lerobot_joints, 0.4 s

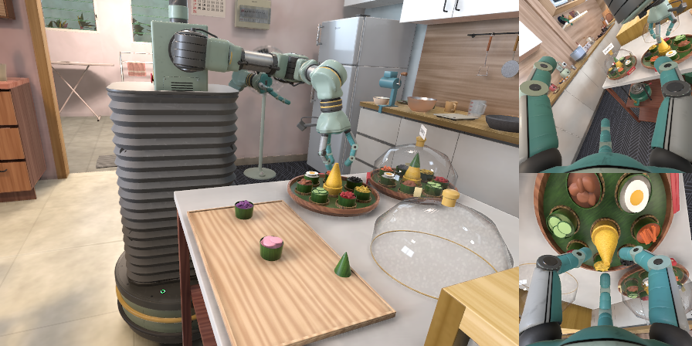R joints 85 -15 93 115 -41 -100 -93, 428 -454 834, 18 -11 -98, 90 41 12, 47, tips 0 -31 147, 27 16 147, -27 15 147. L joints 20 27 -19 141 -141 64 -116, 434 27 998, 52 -85 -7, -85 -51 -11, 142, tips 0 82 147, 71 -41 147, -71 -41 147. Torso joints 290. Base. Camera -57 -1217 1110, 29 89 -35, 95 -30 5
{"right_j1.pos": 84.9, "right_j2.pos": -15.1, "right_j3.pos": 93.4, "right_j4.pos": 114.6, "right_j5.pos": -41.1, "right_j6.pos": -100.3, "right_j7.pos": -93.4, "right_grip.pos": 33, "right_thumb_x.pos": 0.0, "right_thumb_y.pos": -31.4, "right_thumb_z.pos": 146.7, "right_index_x.pos": 27.2, "right_index_y.pos": 15.7, "right_index_z.pos": 146.8, "right_middle_x.pos": -27.5, "right_middle_y.pos": 15.3, "right_middle_z.pos": 147.0, "left_j1.pos": 20.1, "left_j2.pos": 26.8, "left_j3.pos": -18.6, "left_j4.pos": 140.9, "left_j5.pos": -141.4, "left_j6.pos": 63.8, "left_j7.pos": -115.7, "left_grip.pos": 100, "left_thumb_x.pos": 0.0, "left_thumb_y.pos": 82.0, "left_thumb_z.pos": 146.6, "left_index_x.pos": 71.1, "left_index_y.pos": -41.0, "left_index_z.pos": 146.5, "left_middle_x.pos": -71.1, "left_middle_y.pos": -41.1, "left_middle_z.pos": 146.5, "t1.pos": 289.9, "forward.pos": 0.0, "left.pos": 0.0, "turn_left.pos": 0.0}

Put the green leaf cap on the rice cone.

{"right_j1.pos": 87.2, "right_j2.pos": -1.2, "right_j3.pos": 93.0, "right_j4.pos": 108.6, "right_j5.pos": -44.7, "right_j6.pos": -102.5, "right_j7.pos": -94.1, "right_grip.pos": 23, "right_thumb_x.pos": 0.0, "right_thumb_y.pos": -24.8, "right_thumb_z.pos": 145.7, "right_index_x.pos": 20.8, "right_index_y.pos": 12.4, "right_index_z.pos": 145.8, "right_middle_x.pos": -20.5, "right_middle_y.pos": 11.2, "right_middle_z.pos": 146.0, "left_j1.pos": 20.0, "left_j2.pos": 26.8, "left_j3.pos": -18.7, "left_j4.pos": 140.8, "left_j5.pos": -141.4, "left_j6.pos": 63.6, "left_j7.pos": -115.8, "left_grip.pos": 100, "left_thumb_x.pos": 0.0, "left_thumb_y.pos": 82.0, "left_thumb_z.pos": 146.6, "left_index_x.pos": 71.1, "left_index_y.pos": -41.0, "left_index_z.pos": 146.5, "left_middle_x.pos": -71.1, "left_middle_y.pos": -41.1, "left_middle_z.pos": 146.5, "t1.pos": 290.7, "forward.pos": 0.1, "left.pos": 0.0, "turn_left.pos": 0.0}
